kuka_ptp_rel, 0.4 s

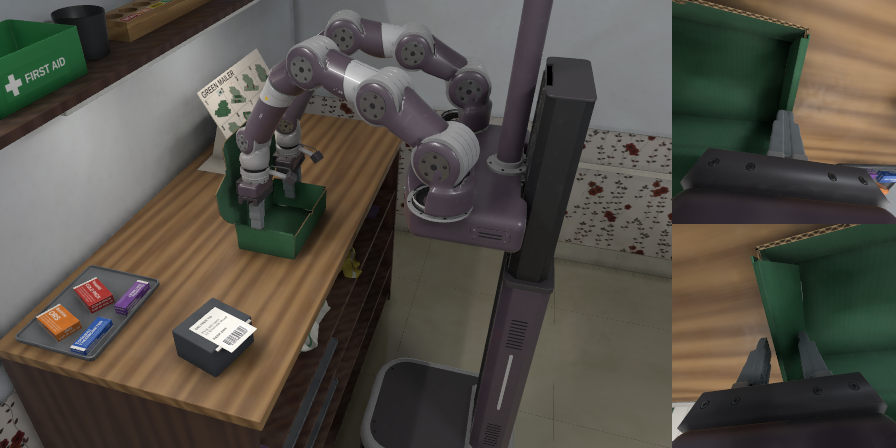R joints -10 58 10 85 -11 28 21, 501 -131 55, 0 -9 -100, 2 100 -9, 40. L joints -14 56 8 83 -10 34 21, 510 98 87, 0 10 -99, 3 99 10, 0. Torso joints 811. Base. Camera -23 1165 908, 24 -78 -57, -96 -29 -1

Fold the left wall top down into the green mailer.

R: PTP_REL {A1 -0.04, A2 -4.08, A3 -0.48, A4 2.35, A5 0.69, A6 2.17, A7 -0.76}
R: GRIP(39.6)
